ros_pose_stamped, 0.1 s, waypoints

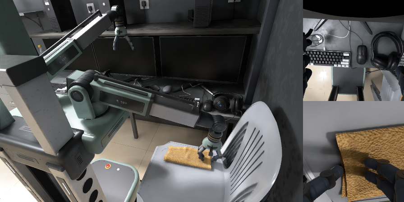R 163 -709 675, 0 10 -100, -1 100 10, 32, tips 0 -25 145, 12 24 147, -12 25 147. L 634 -44 1112, 0 0 -100, 0 -100 0, 126, tips 0 75 145, 12 -74 147, -12 -74 147. Camera -469 -697 1433, 77 34 -54, 34 -93 -9
right_pose: {position: {x: 0.1628, y: -0.7088, z: 0.6752}, orientation: {x: 0.004, y: -0.999, z: -0.049, w: 0.000}}
right_gripper: {position: 0.0319}
right_thumb: {thumb_x: 0.0000, thumb_y: -0.0245, thumb_z: 0.1448}
right_index: {index_x: 0.0115, index_y: 0.0244, index_z: 0.1469}
right_middle: {middle_x: -0.0115, middle_y: 0.0246, middle_z: 0.1467}
left_pose: {position: {x: 0.6342, y: -0.0437, z: 1.1117}, orientation: {x: -1.000, y: 0.000, z: 0.000, w: 0.000}}
left_gripper: {position: 0.1261}
left_thumb: {thumb_x: 0.0000, thumb_y: 0.0752, thumb_z: 0.1454}
left_index: {index_x: 0.0115, index_y: -0.0741, index_z: 0.1465}
left_middle: {middle_x: -0.0115, middle_y: -0.0741, middle_z: 0.1465}

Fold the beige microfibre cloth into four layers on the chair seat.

right_pose: {position: {x: 0.1628, y: -0.7089, z: 0.6713}, orientation: {x: 0.004, y: -0.999, z: -0.053, w: 0.000}}
right_gripper: {position: 0.0237}
right_thumb: {thumb_x: 0.0000, thumb_y: -0.0215, thumb_z: 0.1458}
right_index: {index_x: 0.0115, index_y: 0.0184, index_z: 0.1469}
right_middle: {middle_x: -0.0115, middle_y: 0.0196, middle_z: 0.1467}
left_pose: {position: {x: 0.6344, y: -0.0442, z: 1.1114}, orientation: {x: -1.000, y: 0.000, z: 0.000, w: 0.000}}
